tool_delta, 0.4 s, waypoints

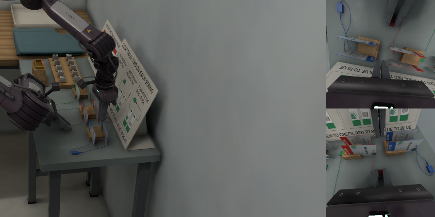R -213 1035 1612, 68 70 21, 30 0 -95, 13. L -94 999 1643, 0 100 1, -44 0 90, 3. Base. Camera 1050, 6 50 87, 99 -12 0

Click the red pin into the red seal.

R500500500500500500487 L552509510501500516502 B500500500
